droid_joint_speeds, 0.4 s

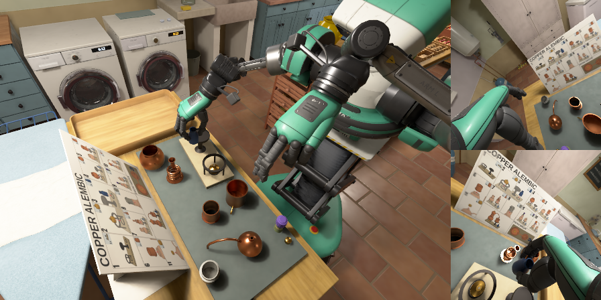R joints 54 56 -25 125 43 -102 55, 521 -270 191, 0 0 -100, 95 -30 0, 25, tips 16 26 124, 24 65 125, 6 66 125, -10 42 56, -22 42 51. L joints 124 31 -77 101 77 -97 68, 531 43 364, 0 0 -100, -100 0 0, 96, tips 15 12 123, 24 -105 124, 6 -106 125, -10 -40 66, -21 -39 59. Torso joints 156. Camera 818 180 694, -48 -49 -73, -75 66 5

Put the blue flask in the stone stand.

[-0.84, 0.73, 0.78, 0.22, 0.52, 0.54, -0.09, 0.89, 0.000, 0.000, 0.000, 0.000, 0.000, 0.000, 0.000, 0.000, 0.000, 0.000, 0.000, 0.000, 0.000, 0.000, 0.000, 0.00, 0.00, 0.00, 0.00, 0.00, 0.00, 0.00, 0.00, 0.000, 0.000, 0.000, 0.000, 0.000, 0.000, 0.000, 0.000, 0.000, 0.000, 0.000, 0.000, 0.000, 0.000, 0.000, 0.000]
